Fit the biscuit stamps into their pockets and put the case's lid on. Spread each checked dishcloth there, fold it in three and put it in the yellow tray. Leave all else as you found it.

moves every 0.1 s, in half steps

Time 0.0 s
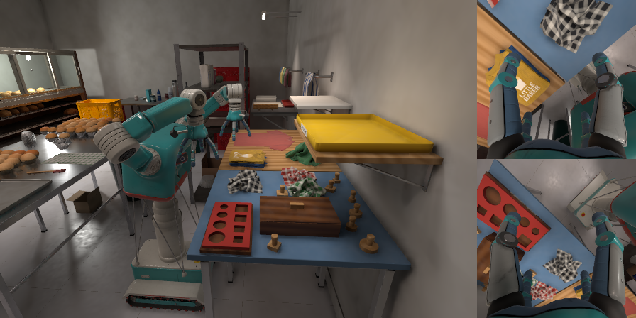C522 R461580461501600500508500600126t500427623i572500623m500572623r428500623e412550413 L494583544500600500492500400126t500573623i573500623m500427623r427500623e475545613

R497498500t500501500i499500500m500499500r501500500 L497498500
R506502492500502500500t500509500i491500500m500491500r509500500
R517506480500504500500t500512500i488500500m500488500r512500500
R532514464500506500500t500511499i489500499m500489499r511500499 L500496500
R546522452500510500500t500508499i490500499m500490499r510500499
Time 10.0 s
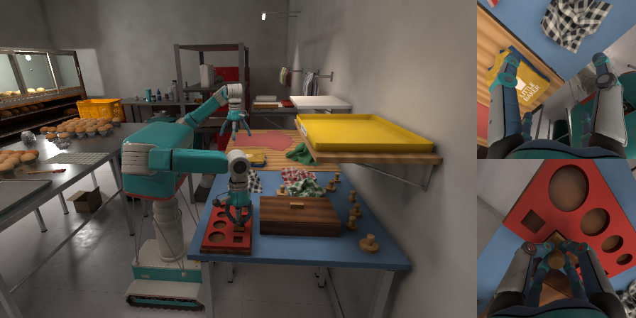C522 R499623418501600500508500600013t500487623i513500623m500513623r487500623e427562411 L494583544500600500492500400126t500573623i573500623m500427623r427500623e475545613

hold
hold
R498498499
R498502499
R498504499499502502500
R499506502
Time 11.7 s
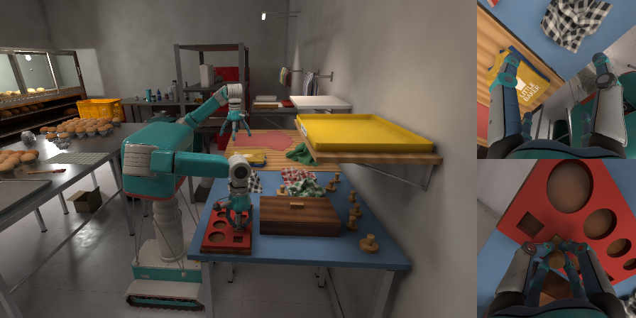C522 R499627418500600500510500600012t500488623i513500623m500513623r487500623e428563410 L494583544500600500492500400126t500573623i573500623m500427623r427500623e475545613

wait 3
Rt500513493i481500489m500479488r519500489
Rt500505497i492500496m500492496r508500496
Rt500499500i501500500m500501500r499500500
Rt500498500i502500500m500502500r498500500
Rt500497500i503500500m500503500r497500500
Rt500496500i504500500m500503500r496500500
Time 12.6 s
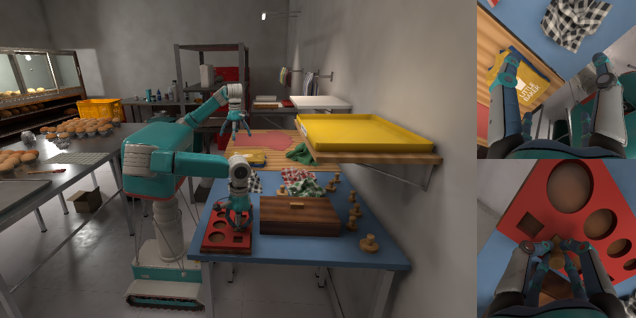C522 R499627418500600500510500600019t500484623i516500623m500516624r484500623e428563410 L494583544500600500492500400126t500573623i573500623m500427623r427500623e475545613

Rt500490500i511500500m500511500r490500500
Rm500509500
hold
Ri503500500
Rt500499500
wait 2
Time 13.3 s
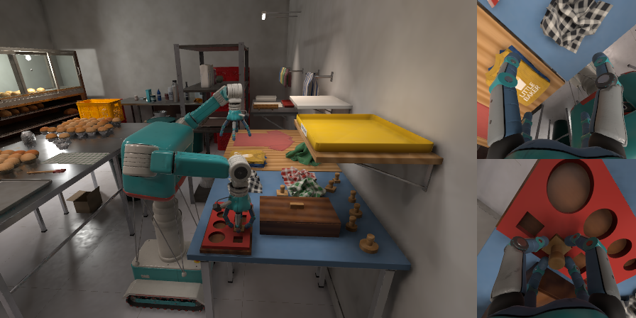C522 R499627418500600500510500600037t500475623i526500623m500525624r475500623e428563410 L494583544500600500492500400126t500573623i573500623m500427623r427500623e475545613

R497480500498492499500
R499464502496484499500
R501450508494476498500
R505442516492468497500
R507454523491464496500
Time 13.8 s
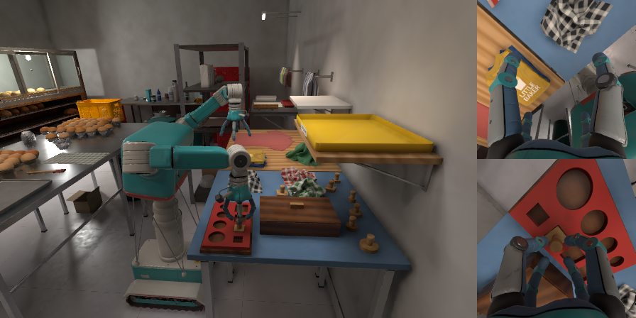C522 R500618419502600496492504600038t500475623i526500623m500525624r474500623e427561411 L494583544500600500492500400126t500573623i573500623m500427623r427500623e475545613

R508474529491464496500
R512488534490464497500
R515490539491464498500
R516490542492464497500
R513492542491464496500
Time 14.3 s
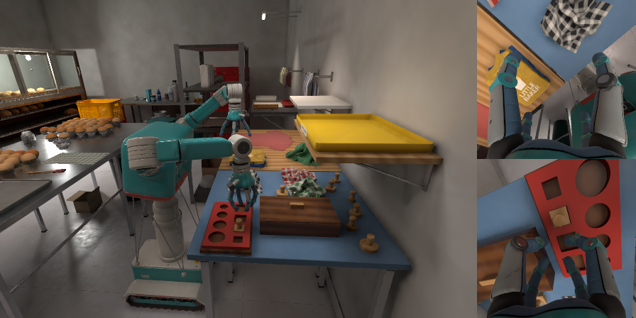C522 R504614429507599489459513590038t500475623i526500623m500525624r474500623e431559414 L494583544500600500492500400126t500573623i573500623m500427623r427500623e475545613

R513492542491464496500e516486515
R515492544492464497500
R516494542492466497500
R516494542490466497500
R515492544490464497500
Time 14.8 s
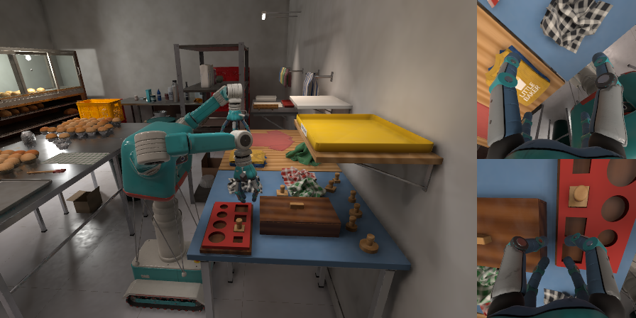C522 R509613440515597483432522570038t500475623i526500623m500525624r474500623e435556418 L494583544500600500492500400126t500573623i573500623m500427623r427500623e475545613

R515492544492464497500
R514492541492466497500
R514494541492466497500
R514494541492464497500
R514492541491464496500
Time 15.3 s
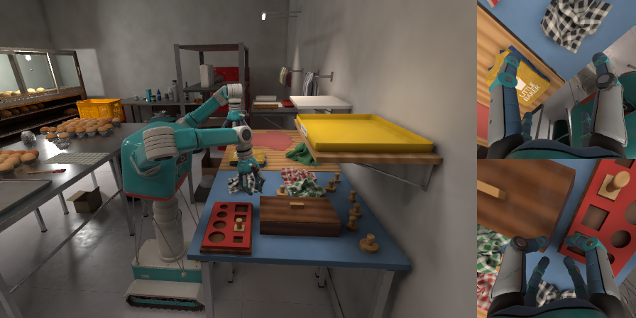C522 R513611452524596482414529541038t500475623i526500623m500525624r474500623e440555422 L494583544500600500492500400126t500573623i573500623m500427623r427500623e475545613

R516492542491464496500e517488520
R517494540491464498500
R520496540492466497500
R524500538491466496500
R529502537491464496500
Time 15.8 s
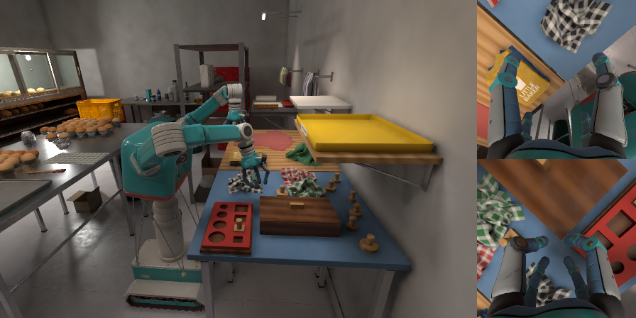C522 R519611463532593483406534508038t500475623i526500623m500525624r474500623e446553427 L494583544500600500492500400126t500573623i573500623m500427623r427500623e475544613

R534504538492464497500
R537506538492464497500
R538506536491464496500
R537506533491466496500
R536506535492466497500
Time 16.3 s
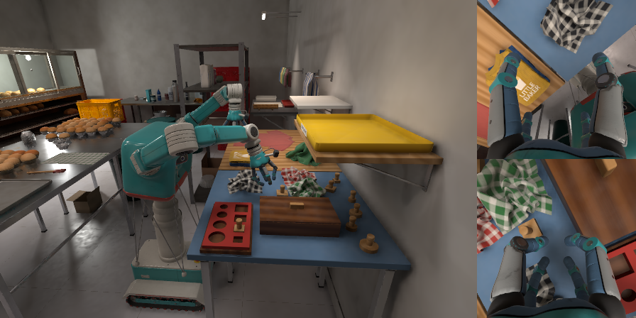C522 R530613473540591488411536473038t500475623i526500623m500525624r474500623e454555433 L494583544500600500492500400126t500573623i573500623m500427623r427500623e475544613

R538506536492464497500
R539508535491464496500e527508528
R537508533491464496500
R535506534492466497500
R529504527494472498500
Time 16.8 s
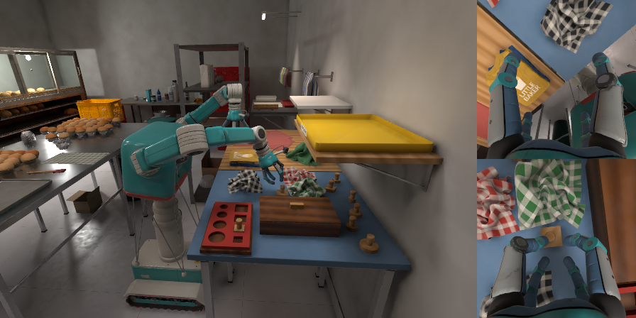C522 R541616483546589495426534442038t500475623i526500623m500525624r474500623e461558440 L493583544500600500492500400126t500573623i573500623m500427623r427500623e475544613

R523502520494480498500
R510500510
R500498503
hold
hold
R501504498
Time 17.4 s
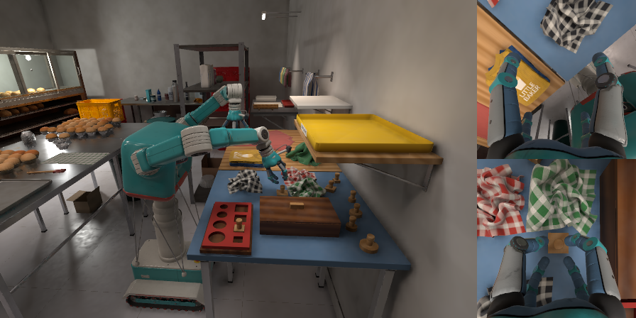C522 R544617486547588496432533435038t500475623i526500623m500525624r474500623e463560443 L494583544500600500492500400126t500573623i573500623m500427623r427500623e475544613

R504512498
R508522496
R510528497500502500500
R507532498
R504530498
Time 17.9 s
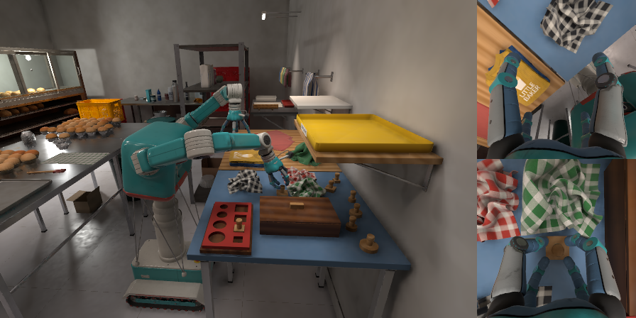C522 R546624485546588496431533435038t500475623i526500623m500525624r474500623e465563443 L494583544500600500492500400126t500573623i573500623m500427623r427500623e475544613

R501524498
R500518500
R500508500
hold
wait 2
Rt500505500i494500500m500494500r505500500
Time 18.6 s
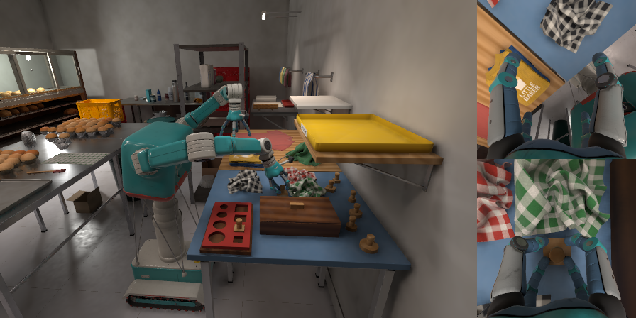C522 R547628485547588496431533435038t500475623i526500623m500525624r474500623e466565443 L494583544500600500492500400126t500573623i573500623m500427623r427500623e475544613

hold
Rt500505500i494500500m500494500r505500500
Rt500505500i494500499m500493499r505500500
Rt500505500i494500499m500494499r505500500
Rt500505500i494500500m500494500r505500500
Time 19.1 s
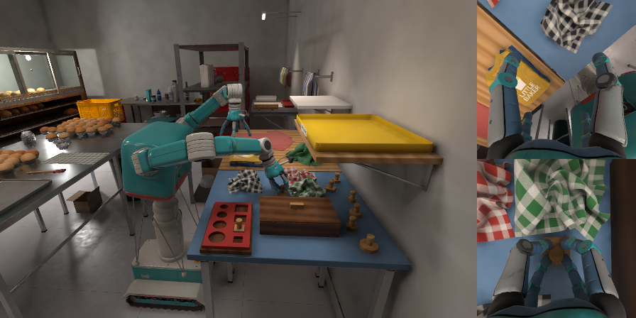C522 R547628485546588496431533435021t500483623i517500623m500517623r481500623e466565443 L494583544500600500492500400126t500573623i573500623m500427623r427500623e475544613

Rt500505500m500495500r505500500
Rt500499500i501500500m500500499
Rt500505497i492500496m500491495r508500496
Rt500511494i485500491m500484491r515500492
Ri485500492m500485493r513500493
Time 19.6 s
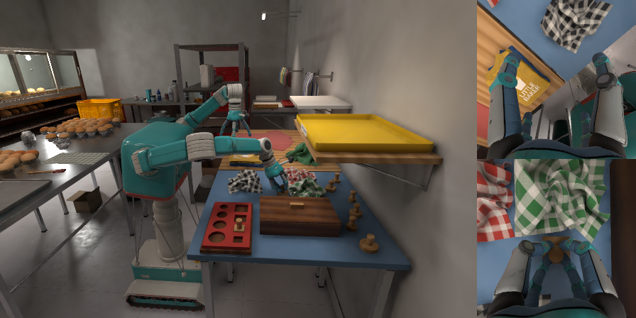C522 R547628485546588496431533435016t500485623i515500623m500514623r485500623e466565443 L494583544500600500492500400126t500573623i573500623m500427623r427500623e475544613

hold
hold
hold
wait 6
R497480500
R496458499
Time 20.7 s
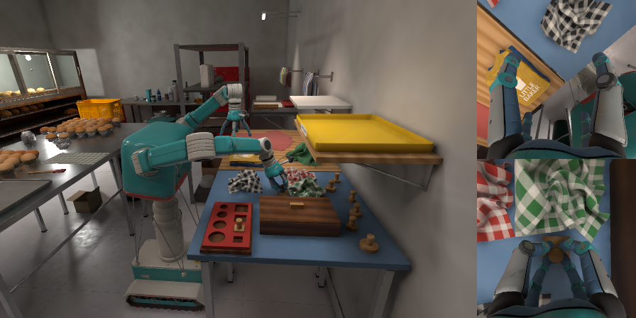C522 R547627485546589496431533435016t500485623i514500622m500514623r485500623e466565443 L494583544500600500492500400126t500573623i573500623m500427623r427500623e475544613

R494434498
R488424493
R467436477e468466476
R446460462e457472457
R436480452500500503500e447480445
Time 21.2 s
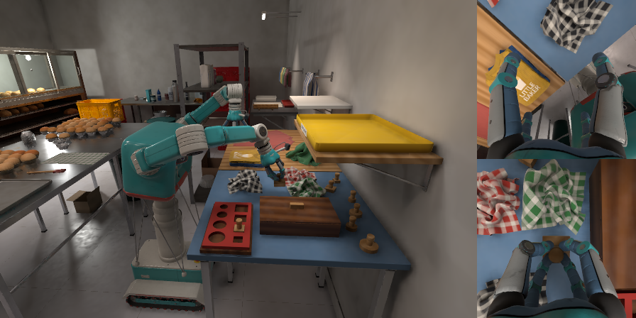C522 R540612480547588496431533435016t500485623i514500622m500514623r485500623e459557438 L494583544500600500492500400126t500573623i573500623m500427623r427500623e475544613

R433492449
R430496450500498503500
R429496448
R431496448500500503500
R431496448499500504500
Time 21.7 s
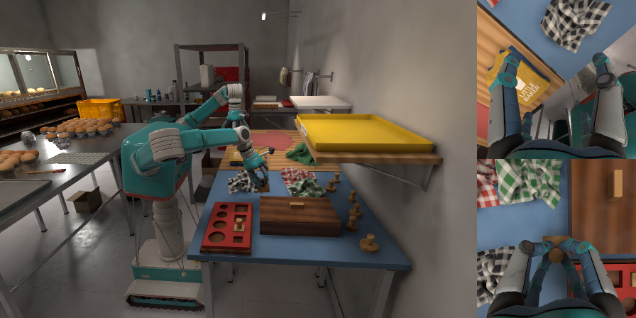C522 R522611466545589497431532435016t500485623i514500622m500514623r485500623e442556422 L494583544500600500492500400126t500573623i573500623m500427623r427500623e475544613

R433496449
R433498449500500503500
R437512450
R445528453
R461534463
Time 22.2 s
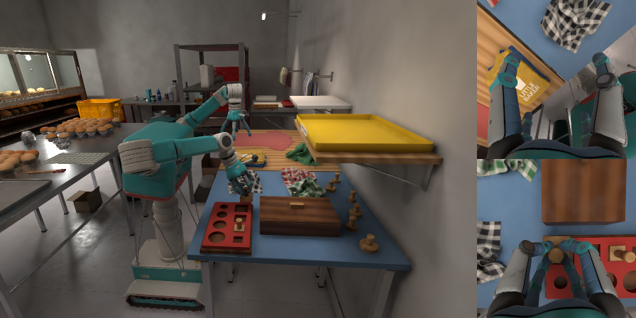C522 R505614452543590497431531435016t500485623i514500622m500514623r485500623e424561410 L494583544500600499492500400126t500573623i573500623m500427623r427500623e475544613

R475528476
R487514490t500509496i487500494m501486493r513500493
R495502496m501486493
R498498499m501486493
Rm501486493
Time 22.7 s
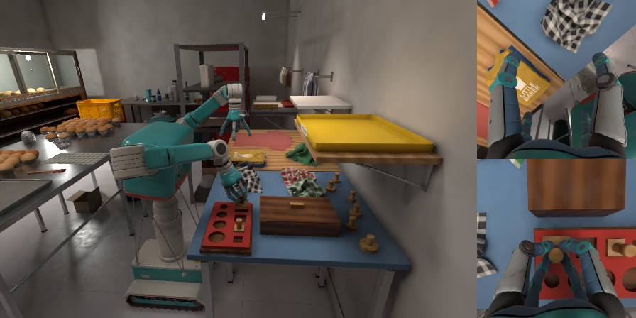C522 R501619449543590496430530435016t500485623i514500623m500514623r485500623e420563408 L494583544500600500492500400126t500573623i573500623m500427623r427500623e475544613

Rm501486493
Rm501486493
R499498502500500503500m501486493
R499500502500498503500m502486493
R499502502500498503500m502486493
R499504502502498504500m502486493
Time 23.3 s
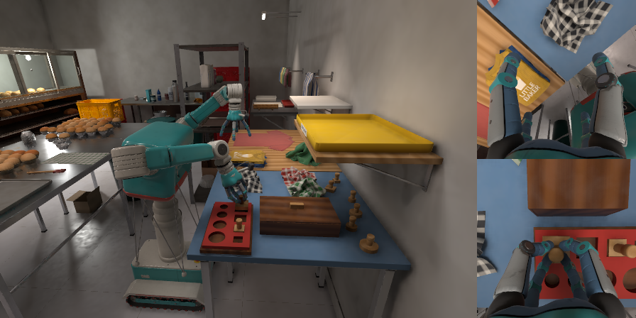C522 R501620449541591497430529434016t500485623i514500623m500514623r485500623e421563408 L494583544500600500492500400126t500573623i573500623m500427623r427500623e475544613

R500504503502498507500m502486493
R500502503m502486493
R500500500500500503500m502486493
Rm502486493
Rm502486493
Rm502486493
R497496500m502486493
R497498500m502486493
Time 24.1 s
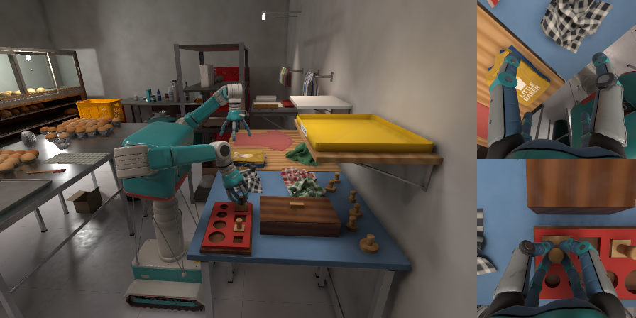C522 R502621449538593498430527434016t500485623i514500623m500514623r485500623e422563409 L494583544500600500492500400126t500573623i573500623m500427623r427500623e475544613

Rm502486493
R497502500m502486493
R497504500m502486493
R497506500m502486493
R497506500m502486493
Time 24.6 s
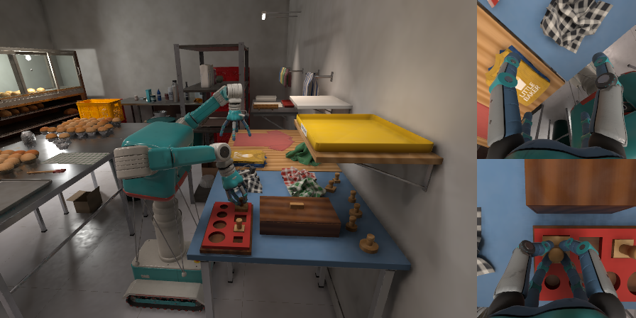C522 R501623449538593498430527434016t500485623i514500623m500514623r485500623e423564408 L494583544500600500492500400126t500573623i573500623m500427623r427500623e475544613

R499506502m502486493
R500506500m502486493
R498506499m502487493
R497506500m502487493
R497506500m502486493
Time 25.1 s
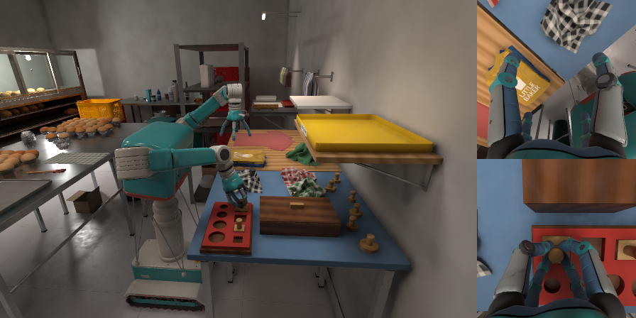C522 R501625449538593498430528434016t500485623i514500623m500514623r485500623e423564408 L493583544500600500492500400126t500573623i573500623m500427623r427500623e475544613

Rt500510495i486500493m502486493r514500493
R500506500t500511494i484500491m502484491r515500491
Rt501512493i482500490m502482490r517500490
R498496499t501513493m502482490
Rm502482490
Rm503482490
R499498502m503482490
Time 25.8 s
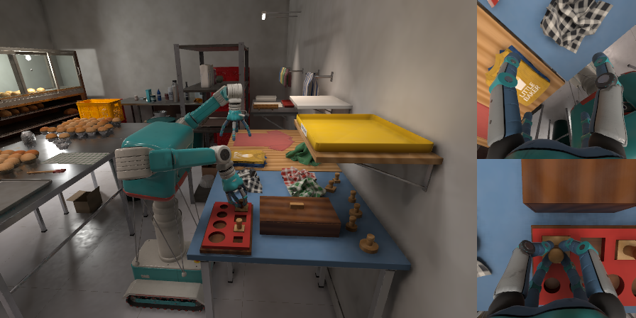C522 R501625449538593498430527434015t500485623i514500622m500514622r485500622e423564408 L493583544500600500492500400126t500573623i573500623m500427623r427500623e475545613

Rm503482490
Rm503482490
Rt500508496i489500494m502489495r511500495
Rt500501499i498500499m500498499r502500499
Rt500499500i501500500m500501500r499500500
Rt500498500i502500500m500502500r498500500
Rt500497500i503500500m500503500r497500500
Rt500494500i507500500m500507500r494500500
Rt500493500i508500500m500508500r493500500
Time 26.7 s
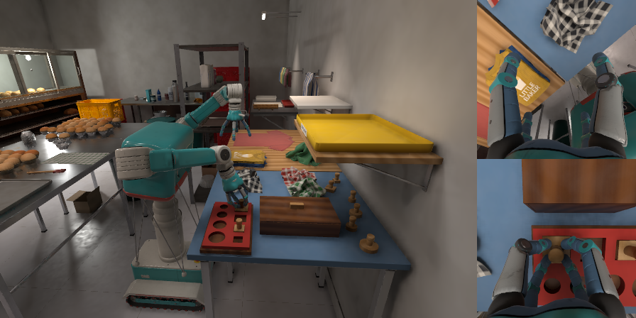C522 R501625449538593498430527434027t500479623i520500623m500520623r480500623e423564408 L494583544500600500492500400126t500573623i573500623m500427623r427500623e475544613

hold
hold
hold
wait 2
R493478500t500493500i507500500m500507500r492500500
R489458502t500484500i516500500m500516500r484500500
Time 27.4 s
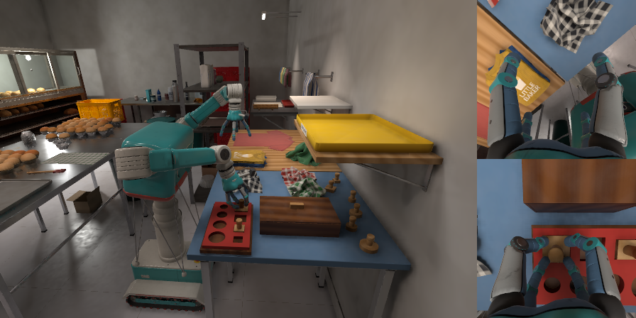C522 R501623449538593498430527434039t500474623i526500623m500526623r474500623e422564408 L494583544500600500492500400126t500573623i573500623m500427623r427500623e475544613

R488444509502504501500t500477500i523500500m500523500r477500500
R490440513505510504500t500475500i526500500m500526500r474500500
R498450516508518506500r481500500
R501468516513526510500
R505476516514530511500
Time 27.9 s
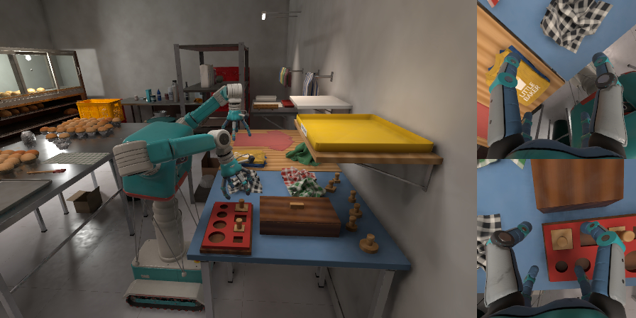C522 R500611453533594500421528446097t500444623i555500623m500555623r445500623e423561410 L494583544500600500492500400126t500573623i573500623m500427623r427500623e475544613

R507478518514530511500
R507478518514530511500
R506478519514530511500
R507478520514528511500e520482517
R509478522514530511500
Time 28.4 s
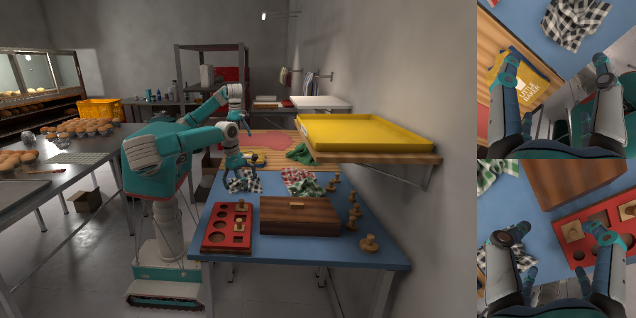C522 R502606458524597505406524474099t500443623i556500623m500556623r444500623e429558414 L494583544500600500492500400126t500573623i573500623m500427623r427500623e475544613

R507478520514530511500
R507480518514530511500
R508478519514530511500
R507478520514530511500
R507478520516530509500
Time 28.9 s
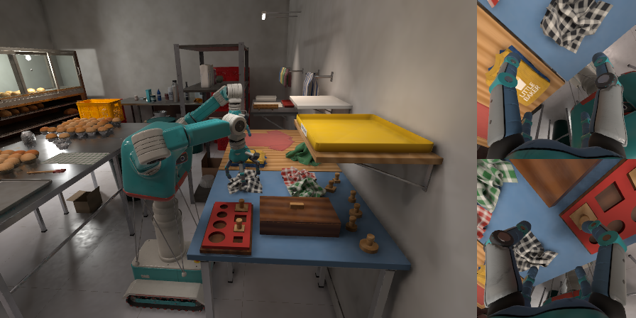C522 R504600463516598513401515505099t500443623i556500623m500556623r444500623e434555418 L494583544500600500492500400126t500573623i573500623m500427623r427500623e475544613

R507478520516530509500
R507478518514530511500
R508478519514528511500
R507478520514530511500
R506478519514530511500
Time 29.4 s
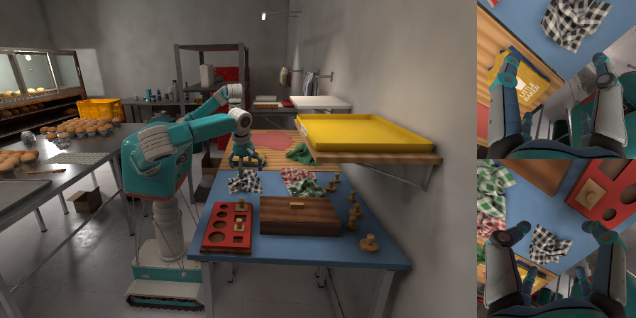C522 R506595469511597524406502535099t500443623i556500623m500556623r444500623e438553421 L494583544500600500492500400126t500573623i573500623m500427623r427500623e475544613

R506478519513530510500
R507478520513530510500
R507478520514530511500
R507478520516528509500
R507478518516528509500e501490508
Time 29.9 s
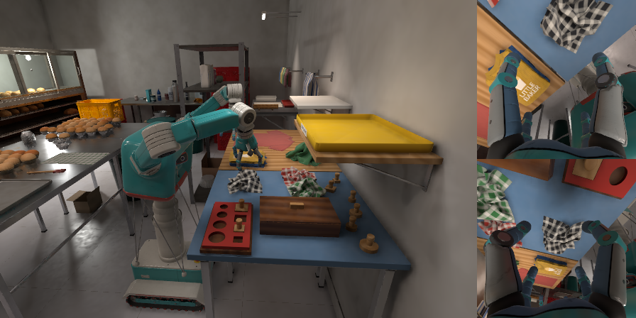C522 R509590475510594534420487559099t500443623i556500623m500556623r444500623e440552423 L494583544500600500492500400126t500573623i573500623m500427623r427500623e475544613

R507480518514528511500
R505482516511524508500
R502488511508518506500
R499492504
hold
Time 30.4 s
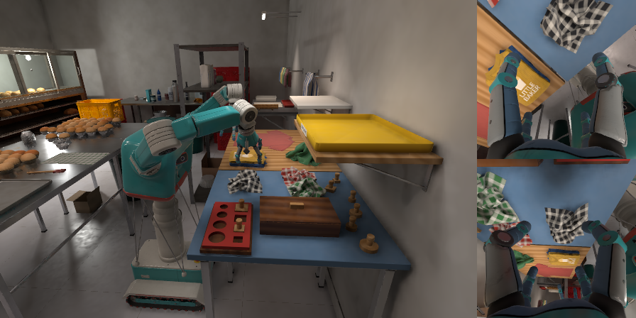C522 R510586478510591541434476571099t500443623i556500623m500556623r444500623e441551425 L494583544500600500492500400126t500573623i573500623m500427623r427500623e475545613

R499498502500500500500
hold
hold
R498496499 B500500496
B500500489
B500500480
